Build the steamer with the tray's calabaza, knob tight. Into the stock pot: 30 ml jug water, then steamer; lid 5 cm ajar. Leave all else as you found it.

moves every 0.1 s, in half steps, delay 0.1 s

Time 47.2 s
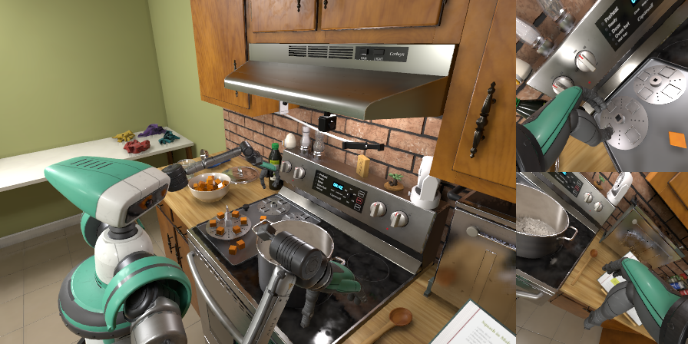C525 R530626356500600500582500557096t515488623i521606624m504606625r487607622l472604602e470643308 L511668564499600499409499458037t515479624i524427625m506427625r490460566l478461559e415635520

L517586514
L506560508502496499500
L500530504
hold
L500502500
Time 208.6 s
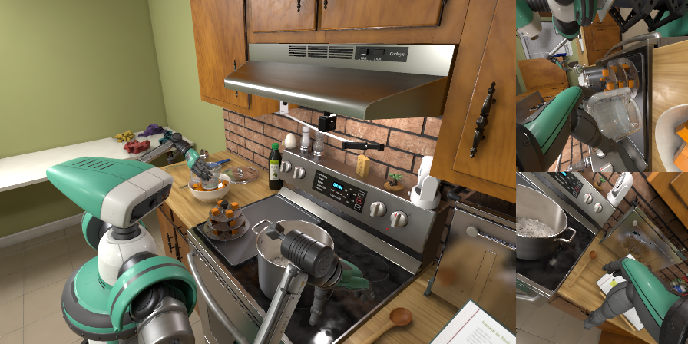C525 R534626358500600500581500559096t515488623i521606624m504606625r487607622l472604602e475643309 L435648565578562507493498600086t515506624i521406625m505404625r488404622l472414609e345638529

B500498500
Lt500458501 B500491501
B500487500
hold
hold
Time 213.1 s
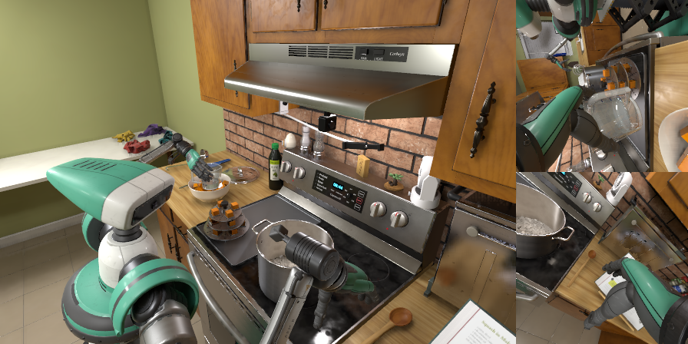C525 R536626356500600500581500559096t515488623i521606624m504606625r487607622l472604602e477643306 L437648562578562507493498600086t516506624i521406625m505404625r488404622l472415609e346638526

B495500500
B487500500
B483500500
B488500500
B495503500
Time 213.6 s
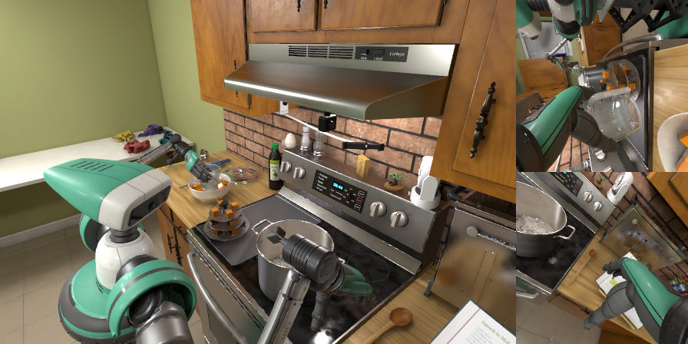C525 R532626353500600500581500559096t515488623i521606624m504606625r487607622l472604602e473643304 L433648560578562507493498600086t516506624i521406625m505404625r488404622l472415609e342638524

B500510500
B503519500
B504527500
B505535500
B506542500
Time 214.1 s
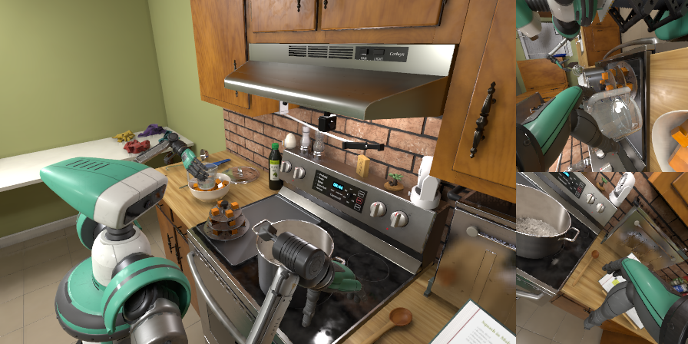C525 R529626361500600500581500559096t515488623i521606624m504606625r487607622l472604602e468643313 L429648567578563507493498600086t516506624i521406625m505404625r488404622l472415609e337638533

B507549500
B508554501
B509559501
B510563501
B510567500
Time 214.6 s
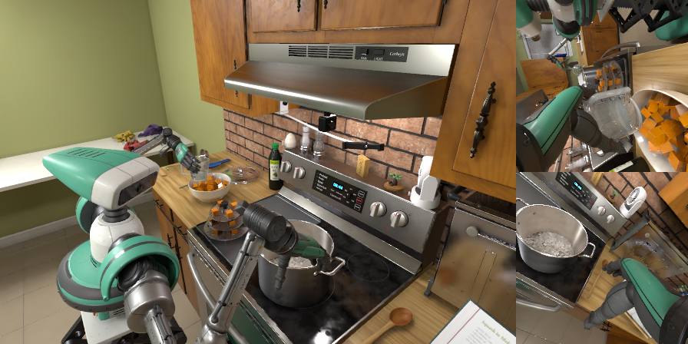C525 R516626385500600500581500559096t515488623i521606624m504606625r487607622l472604602e454643339 L416648591578562507492498600086t516506624i521406625m505404625r488404622l472415609e323638558

B510569500
B510570501
B510570501
B510568501
B510566500
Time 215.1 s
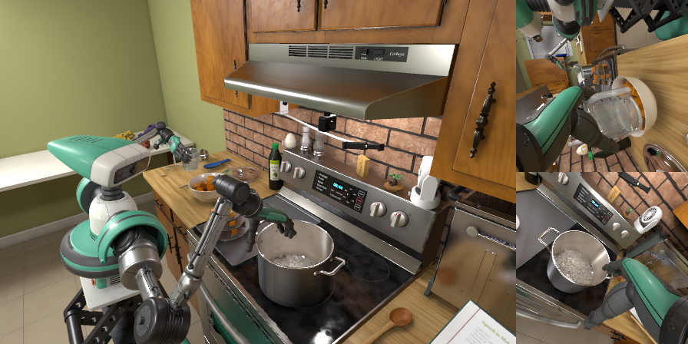C525 R498626417500600500580500559096t515488623i521606624m504606625r487607622l472604602e438643370 L398648623578562507492498600086t516506624i521406625m505404625r488404622l472415609e306638590

B509563501
B509559500
B508553501
B507547500
B506541501
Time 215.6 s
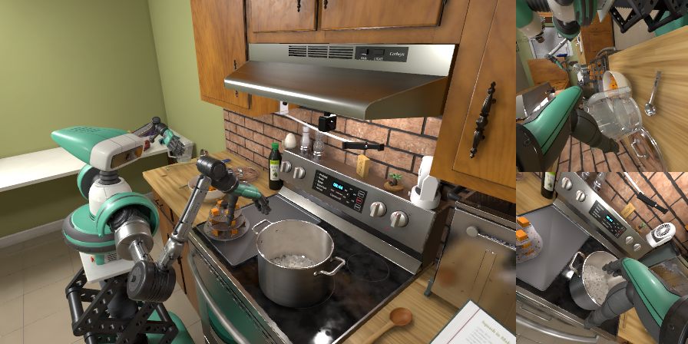C525 R484625445500600500580500560096t515488623i521606624m504606625r487607622l472604602e424643397 L383649651578562507492498600086t516506624i521406625m505404625r488404622l472415609e292638616

B505533500
Lt498457501l502501501 B504525500
B502517500
Ll502503501 B501509500
Ll502502500
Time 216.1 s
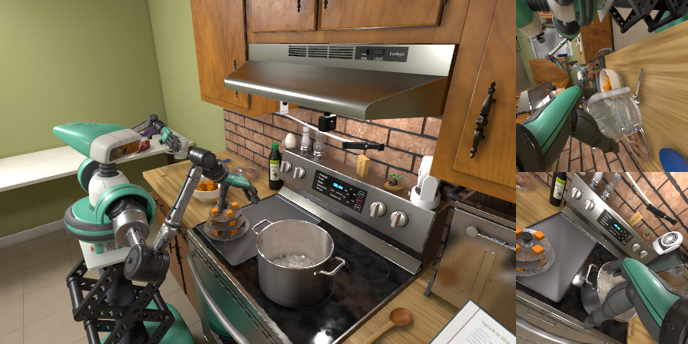C525 R477626458500600500580500560096t515488623i521606624m504606625r487607622l472604602e418643407 L376649663578562507492498600087t515507624i521406625m505404625r488404622l473415610e286638626

hold
hold
hold
hold
hold
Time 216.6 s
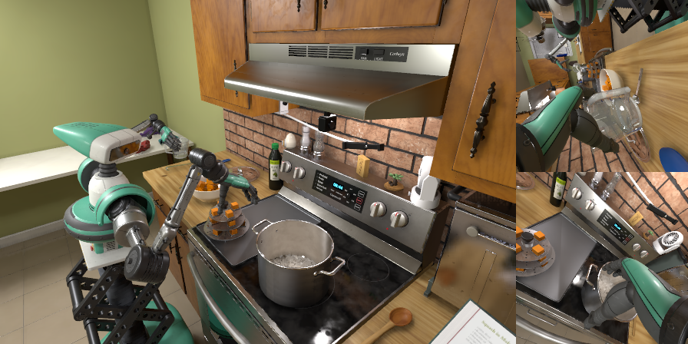C525 R477626457500600500580500560096t515488623i521606624m504606625r487607622l472604602e418643407 L376648663578562508492498600087t516507624i521406625m505404625r488404622l473415610e286638626

hold
hold
L512504503
L525516511500502500500
L525548511
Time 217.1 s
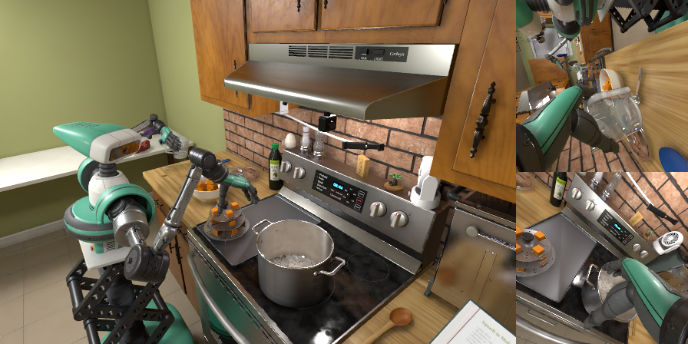C525 R477626457500600500580500560096t515488623i521606624m504606625r487607622l472604602e418643407 L378649663578562508492498600087t516507624i521406625m505404625r488404622l473415610e289638627

L517578508499502498500
L506598504497504499500
L503598501
L500592500500502500500
L499582498500502500500
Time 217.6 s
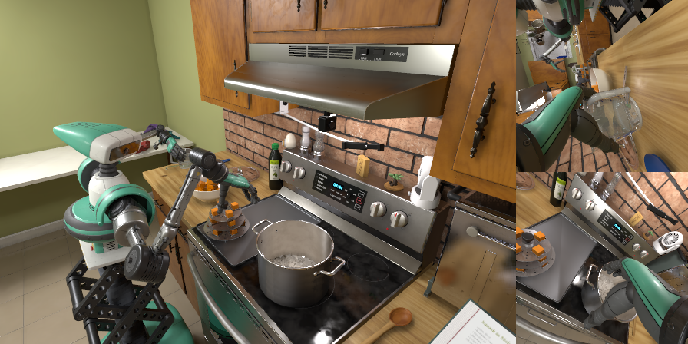C525 R477626457500600500580500560096t515488623i521606624m504606625r487607622l472604602e418643407 L381671665578562505495499600087t515507624i521406625m505404625r488404622l473415610e290642628

L499558498
L499538498
L498520501
L497512499
L499504498
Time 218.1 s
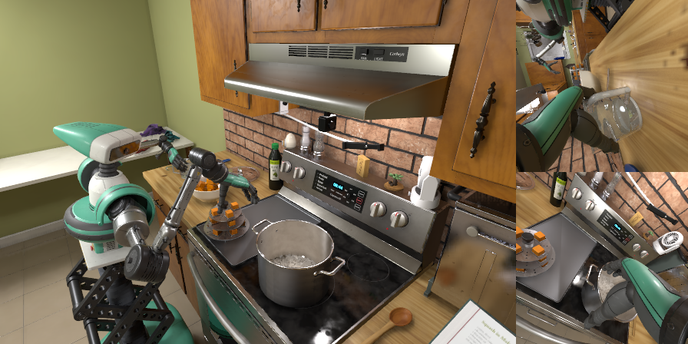C525 R477626457500600500580500560096t515488623i521606624m504606625r487607622l472604602e418643407 L381683665578562504495499600087t515507624i521406625m505404625r488404622l473415610e290645628

hold
hold
Lt500457501m500518498
hold
hold
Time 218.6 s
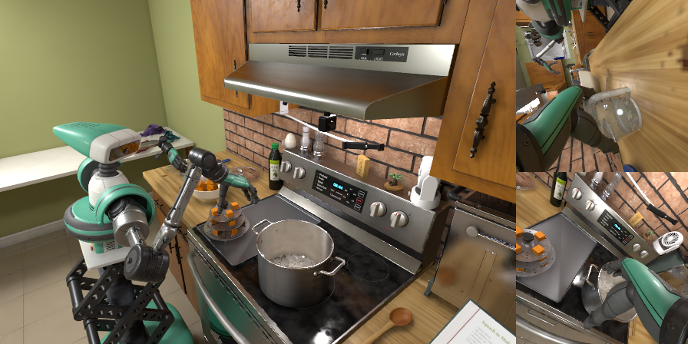C525 R477626457500600500580500560096t515488623i521606624m504606625r487607622l472604602e418643407 L381684665579562504495499600087t515507624i521406625m505404625r488404622l472415610e290645628

hold
hold
hold
hold
hold
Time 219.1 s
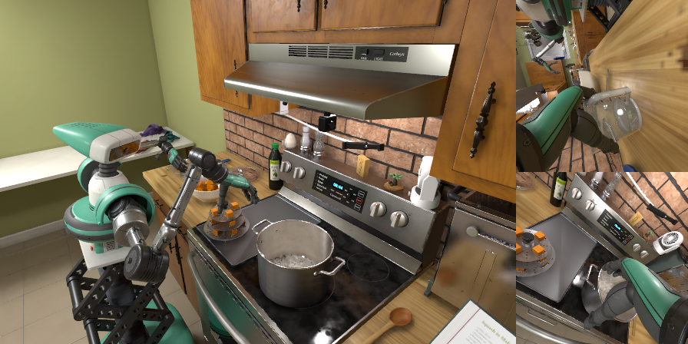C525 R477626457500600500580500560096t515488623i521606624m504606625r487607622l472604602e418643407 L381684665579562504495499600087t515507624i521406625m505404625r488404622l472415610e290645628

hold
hold
hold
hold
Lt501457501
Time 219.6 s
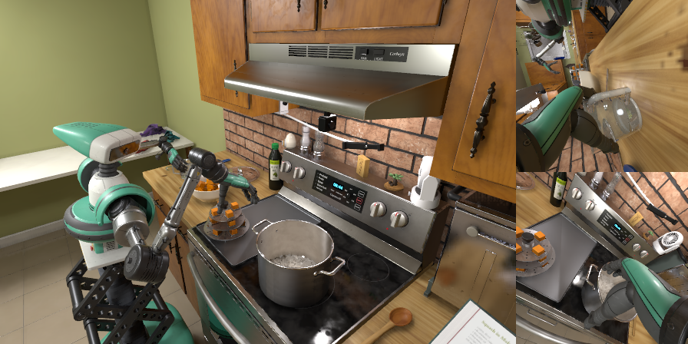C525 R477626457500600500580500560096t515488623i521606624m504606625r487607622l472604602e418643407 L381684665579562504495499600087t515507624i521406625m505404625r488404622l472415610e290645628

hold
hold
hold
hold
hold
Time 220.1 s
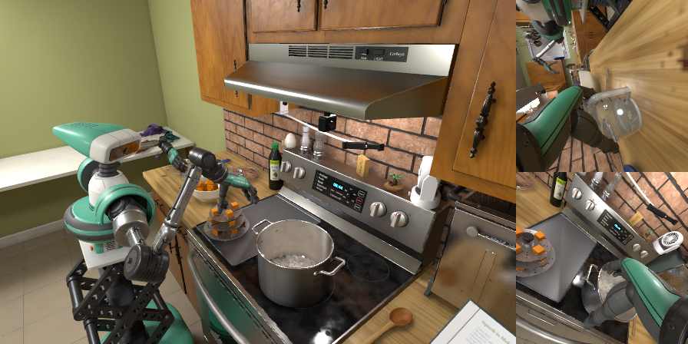C525 R477626457500600500580500560096t515488623i521606624m504606625r487607622l472604602e418643407 L381684665579562504495499600086t515507624i521406625m505404625r488404622l472415610e290645628

hold
hold
hold
hold
hold
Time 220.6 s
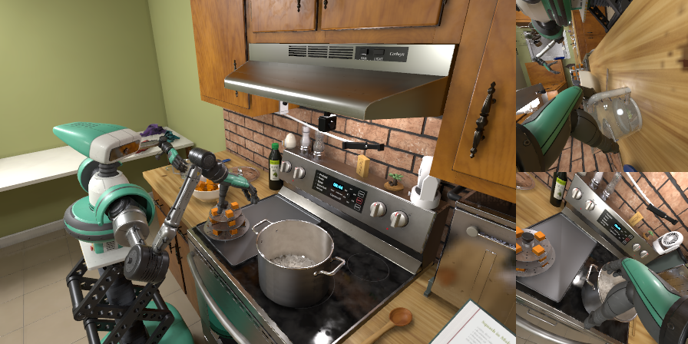C525 R477626457500600500580500560096t515488623i521606624m504606625r487607622l472604602e418643407 L381684665579562504495499600086t515507624i521406625m505404625r488404622l472415610e290645628

hold
hold
hold
hold
Lt502457501l503502500
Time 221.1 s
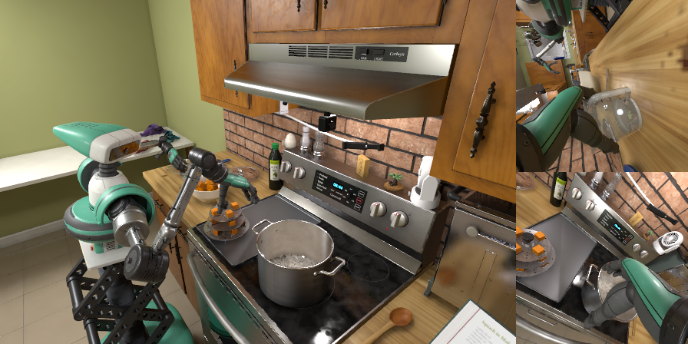C525 R477626457500600500580500560096t515488623i521606624m504606625r487607622l472604602e418643407 L381684665579562504495499600086t515507624i521406625m505404625r488404622l472415610e290645628

hold
hold
hold
hold
hold
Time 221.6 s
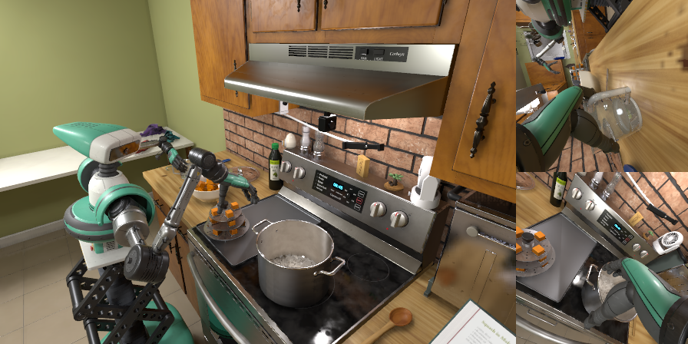C525 R477626457500600500580500560096t515488623i521606624m504606625r487607622l472604602e418643407 L381684665579562504495499600086t516507624i521406625m505405625r488404622l472415610e290645628

hold
hold
hold
hold
hold
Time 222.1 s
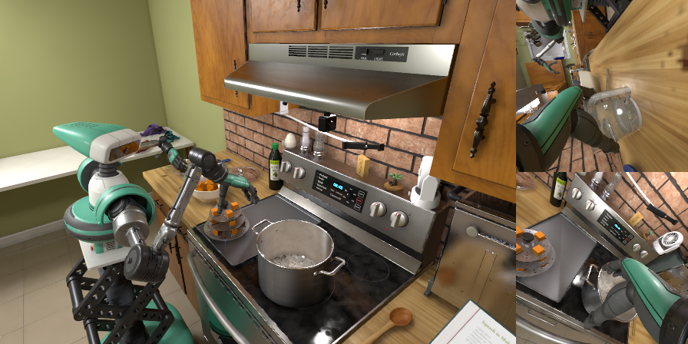C525 R477626457500600500580500560096t515488623i521606624m504606625r487607622l472604602e418643407 L381684665579562504495499600086t516507624i521406625m505405625r488404622l472415610e290645628

hold
hold
hold
hold
hold
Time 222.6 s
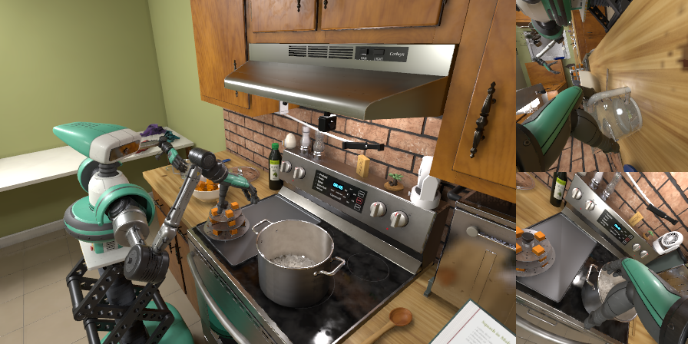C525 R477626457500600500580500560096t515488623i521606624m504606625r487607622l472604602e418643407 L381684665579562504495499600086t516507624i521406625m505405625r488404622l472415610e290645628

hold
hold
Lt500457501l504502500
hold
hold
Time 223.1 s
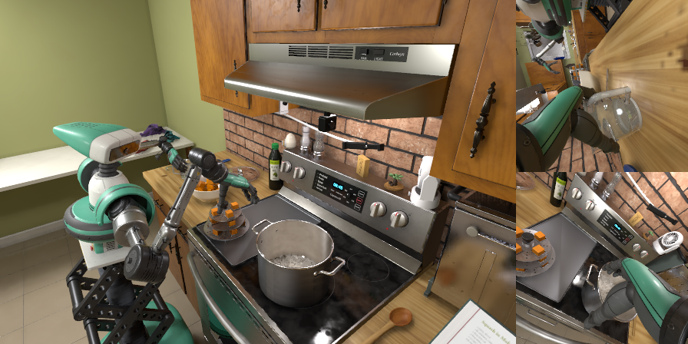C525 R477626457500600500580500560096t515488623i521606624m504606625r487607622l472604602e418643407 L381684665579562504495499600086t516507624i521406625m505405625r488404622l472415610e290645628

hold
hold
hold
hold
hold
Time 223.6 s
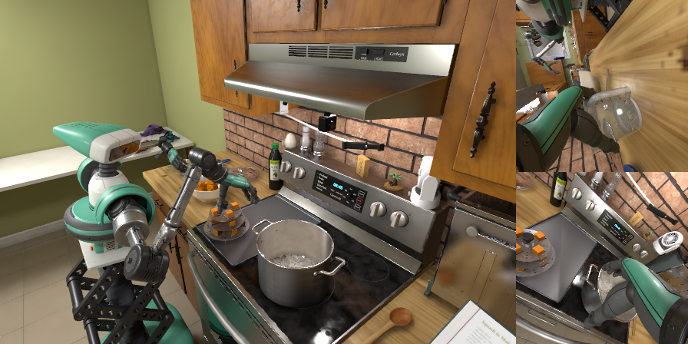C525 R477626457500600500580500560096t515488623i521606624m504606625r487607622l472604602e418643407 L381684665579562504495499600086t516507624i521406625m505405625r488404622l472415610e290645628

hold
hold
hold
hold
hold
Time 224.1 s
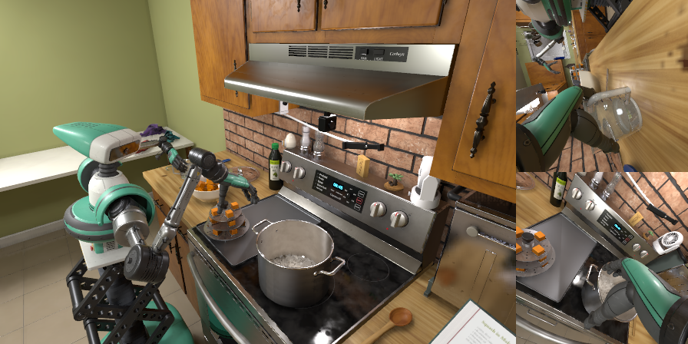C525 R477626457500600500580500560096t515488623i521606624m504606625r487607622l472604602e418643407 L381684665579562504495499600086t516507624i521406625m505405625r488404622l472415610e290645628

hold
hold
hold
Lt499457501l505502500
hold
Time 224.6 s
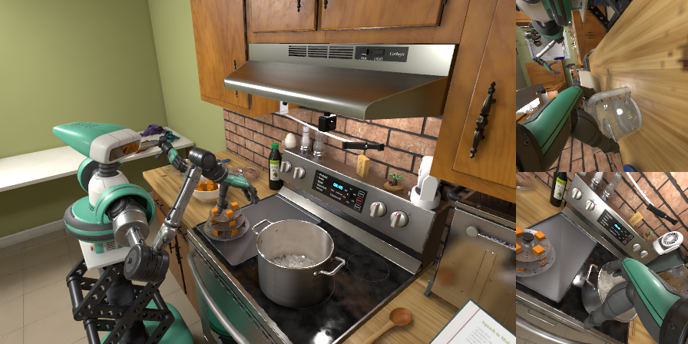C525 R477626457500600500580500560096t515488623i521606624m504606625r487607622l472604602e418643407 L381684665579562504495499600086t516507624i521406625m505405625r488404622l472415610e290645628

hold
hold
hold
hold
hold
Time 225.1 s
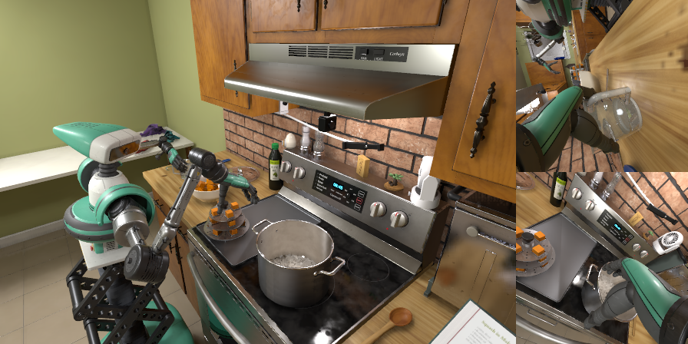C525 R477626457500600500580500560096t515488623i521606624m504606625r487607622l472604602e418643407 L381684665579562504495500600086t516507624i521406625m505404625r488404622l472415610e290645628

hold
hold
R495500518500496500500t500501501i500499501m500498500r500498500l500499501 L500498500t499464502i499526499m499515498r501505500l502502500
R488500543500490500500t500507501i500493501m500493500r500493500l500495503 L501498502t499485503i499511501m500507500r500502500l502501500
R481498574500482500500t500511501i500488501m500488500r500488500l500492504 Lt500501500i500499500m500499500r500499500l500499500
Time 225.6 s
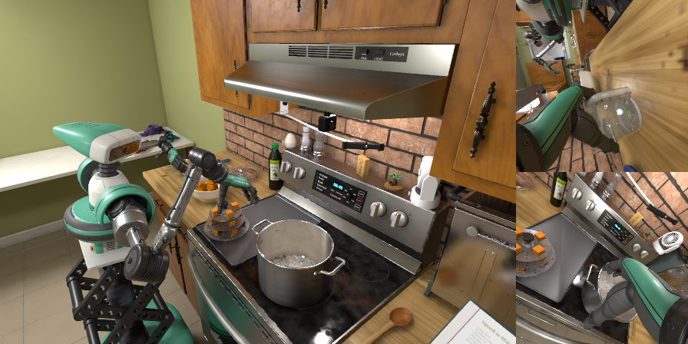C525 R476626459500600500579500561096t515489623i521604625m504605625r487605622l472603603e419642408 L381684665579562504495500600087t516507624i521406625m504404625r488404622l472415610e290645628

R474498597500476500500t500515501i500486501m500488500r500488500l501492504 Lt500501499i500499500r500499500l501502501
R469500611500472500500t500513500i500488500m500488500r500488500l501492504 Lt500500499i500499500m500499500r500499500l501500500
R469500615501472502500t500512500i500489500m500488500r500488500l500492503 Lt499501499i500499500m500499500r500498500l500499500
R469502615503472501500t500513500i500490500m500488500r500488500l500490502 L500498500t499506497i500496500m500495500r500496500l499496499
R468506613503470501500t500512500i500489500m500488500r500488500l500488501 Lt499511495i500486496m500485496r500485496l500487495
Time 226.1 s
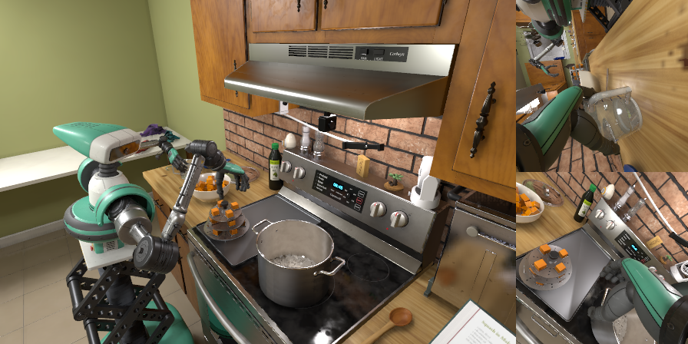C525 R469626485500600500564500577060t515509624i521584626m504585625r488585622l472590609e427636414 L381683665578562504495499600093t516510623i522403625m505401625r488401622l472414610e290645628

R469518611502470499500t500504500i500498500m500499500r500495500l500492500 Lt501518491i500480491m499483493r500486495l501479490
R471532605502472499500t501518497i500491499m500496499r500496500l500494500 L497498499t498514493m499485493r500488495l500478488
R473556596502472499500t500501500i500497500m500496500r500498500l500499500 L484488498t497507495r500491495l500486491
R477576581503472501500t500507499i500493499m500495500l500498500 L468474497t500500499l499491493
R483596556503472501500t499494501i500501500 L444454497t501498501i499499500
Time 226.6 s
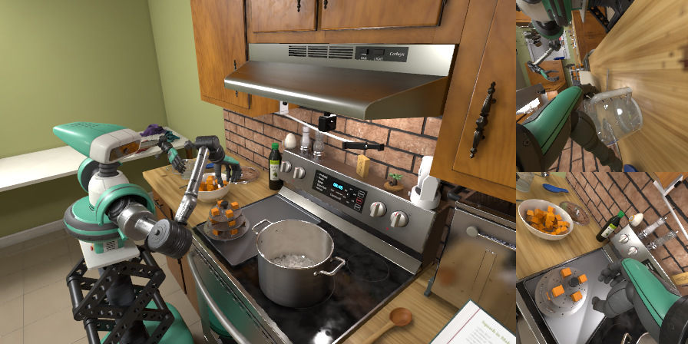C525 R462635512500600500542500591035t515524624i521573625m504575625r488576622l472579609e434632421 L379682665578562504495499600096t513528614i522382616m504381618r488382615l472388597e287644627

R489602534503474501500 L428442495t501497502
R495586513502482499500 L432446496
R497560503502490499500t500498500 L453462497
R500532500 L478482499
hold
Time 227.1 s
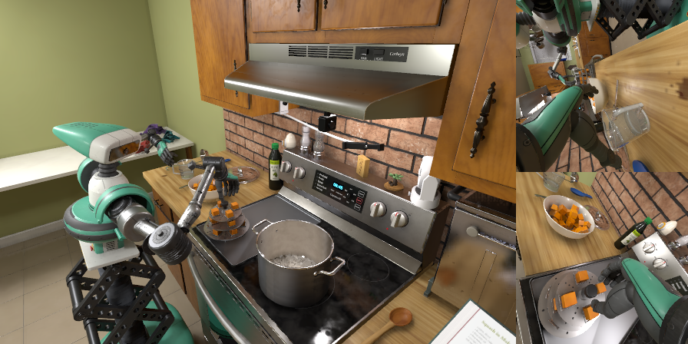C525 R459655519500600500526500597039t515520624i521574625m504574625r488575622l472577609e432636419 L365670664579562504495499600096t515525616i521381616m504381618r488380614l471384594e278641623

hold
hold
hold
hold
hold
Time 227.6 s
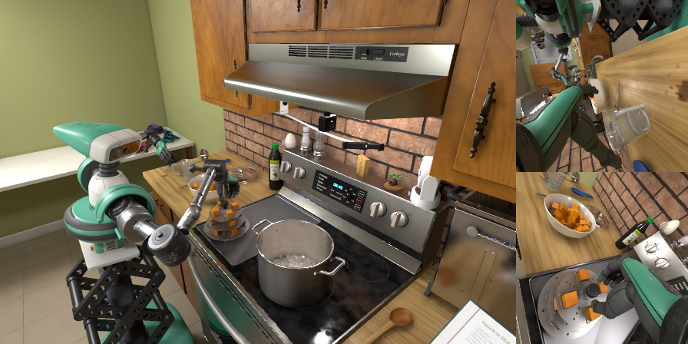C525 R460656519500600501526499597039t515519624i521574625m504574625r488575622l472577609e432636418 L365670664578562504495499600096t515525616i521381616m504381618r488380614l471384594e279642623

L498500501
hold
R500500500 L498500501
L500500500
hold
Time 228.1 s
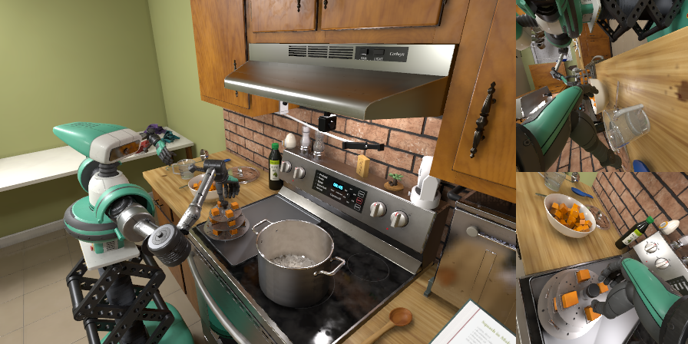C525 R460656519500600501526499597039t515519624i521574625m504574625r488575622l472577609e432636418 L365670664578562504495499600096t515525616i521381616m504381618r488380614l471384594e279642623

hold
hold
hold
hold
hold
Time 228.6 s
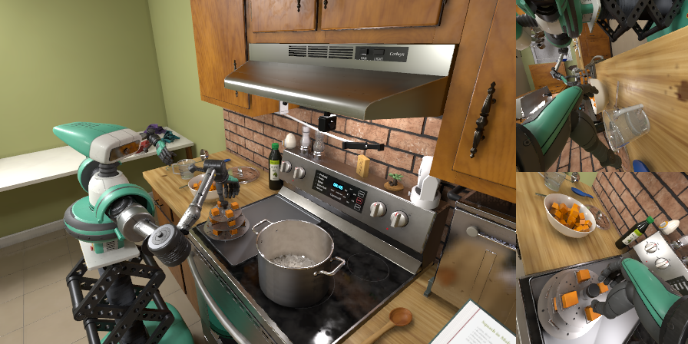C525 R460656519500600501526499597039t515519624i521574625m504574625r488575622l472577609e432636418 L365670664578562504495499600096t515525616i521381616m504381618r488380614l471384594e279642623

hold
hold
hold
hold
hold
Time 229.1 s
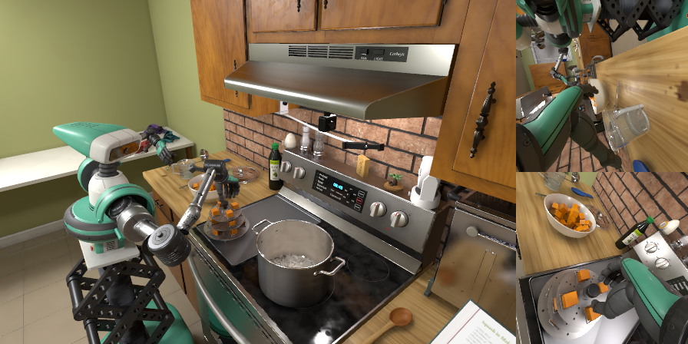C525 R460656519500600501526499597039t515519624i521574625m504574625r488575622l472577609e432636418 L365670664578562504495499600096t515525616i521381616m504381618r488380614l471384594e279642623

hold
hold
hold
hold
hold
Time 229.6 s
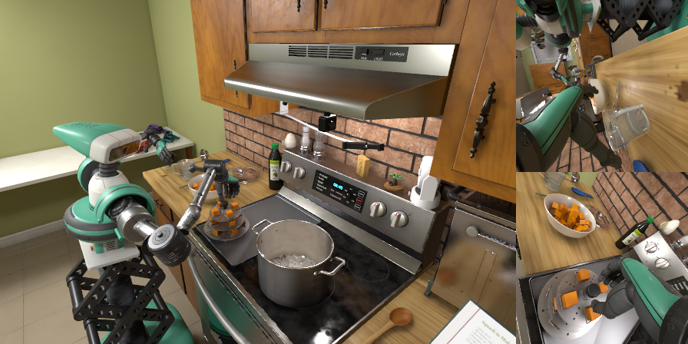C525 R460656519500600501526499597039t515519624i521574625m504574625r488575622l472577609e432636418 L365670664578562504495499600096t515525616i521381616m504381618r488380614l471384594e279642623

hold
hold
hold
hold
hold
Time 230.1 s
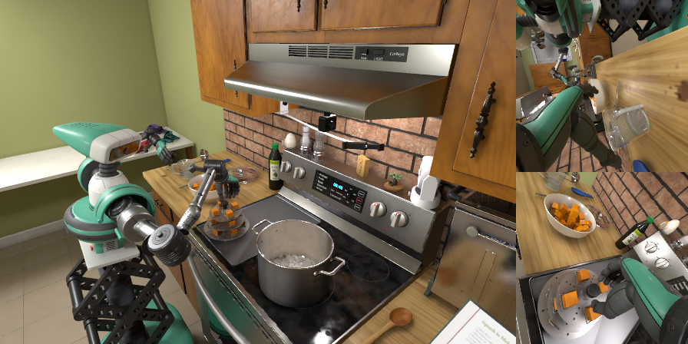C525 R460656519500600501526499597039t515519624i521574625m504574625r488575622l472577609e432636418 L365670664578562504495499600096t515525616i521381616m504381618r488380614l471384594e279642623

hold
hold
hold
R495514504
R493528508498502501500
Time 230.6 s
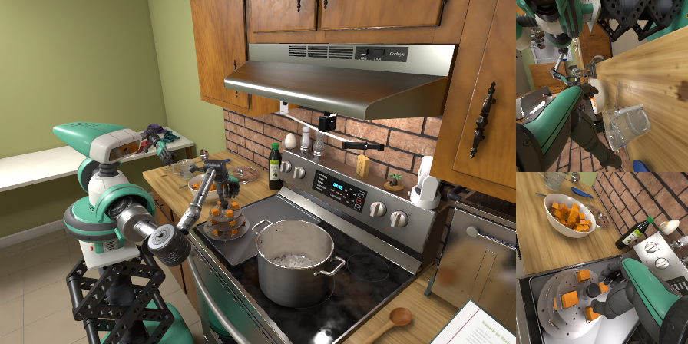C525 R460656519500600501526499597039t515519624i521574625m504574625r488575622l472577609e432636418 L365670664578562504495499600096t515525616i521381616m504381618r488380614l471384594e279642623

R494536507
R497532503
R500522500
hold
hold
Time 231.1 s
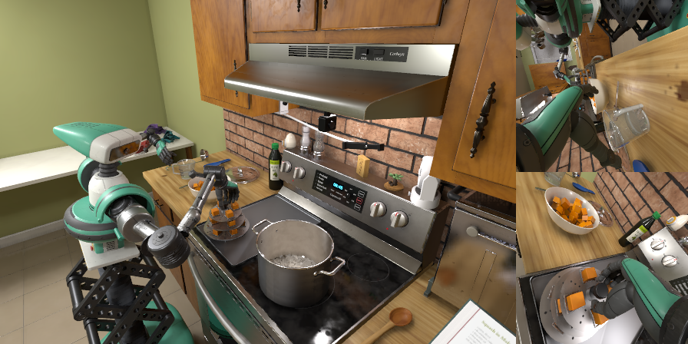C525 R459663520500600500527500596039t515519624i521574625m504574625r488575622l472577609e432637418 L365670664578562504495499600096t515525616i521381616m504381618r488380614l471384594e279642623

hold
R498502501t500505500i500495500m500495500r500494500l500495500 L511488500t500495503i500507504m500506504r500506504l500504504
R498504501t500511500i500489500m500489500r500489500l500490500 L526478499t500489507i500512508m500512507r500512507l500509507
Rt500511500i500488500m500488500r500488500l500489500 L561480499t500489506i500513507m500513507r499513507l501511508
Rt501500500i500494500m500495500r500494500l500494500 L594488499t500492504i500512505m500512504r499512504l501510507
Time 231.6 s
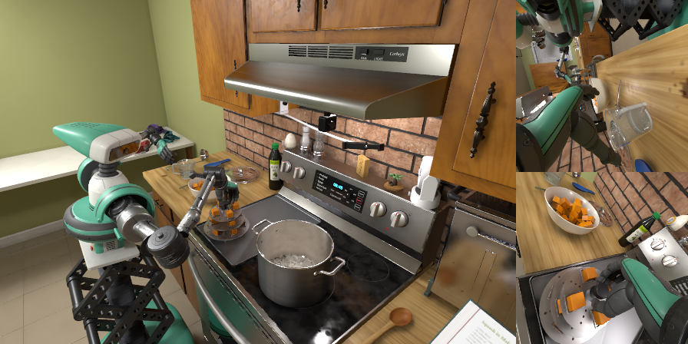C525 R458663520500600500527500596027t515524625i521566625m504566625r488568622l472570609e431638418 L368668664578562504495499600096t515518621i521390622m504389623r488389619l471391599e282642625

Rt501506498i500500499m500503499 L614496499t500491503i500511502m500512501r500511501l501509505
Rt502517494i499495497m500501498r500502500 L616500498t500488502i500508501m500512500r500511500l500508504
Rt503528491i499490496m500497498 L614500499i500510500m500512500r500512500l500508504
Rt502525491 L611498498500496500500t500493500i500512500m500512500r500513500l500508503e586498516
Rt502524492i500485496m500493499r500500501l500497500 L602498498497482508500t500492500i500512500m500512500r500513500l500511502e565492508
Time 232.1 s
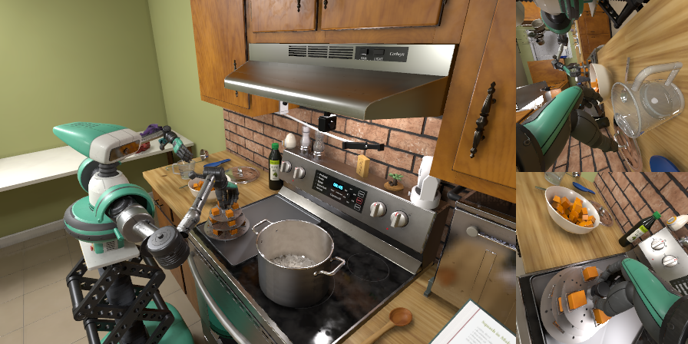C525 R458664520500600500527500596021t515529623i521565625m504565624r488562620l472566609e431638418 L394667664578562503496500600082t515503625i521405625m504407625r487406621l473406608e300643630

R503498501i500484495m500493498r500499502 L589498497492464517500t500488500i500512500m500512500r500512500l500511501e541488503
R500482500 L575498497488452523500t500489500i500512500m500512500r500512500l500511500
R500462500t502524492i499483495m501494498r499500502l500497500 L570496495484448523500t500489500i500511500m500507500r500505500l500508499
R502426499502506499500 L570496495481448522500t500489500i500505500m500505500r500505500l500503500
R505392496502514499500 L568496496480448520500t500490500i500503500m500503500r500503500l500502500
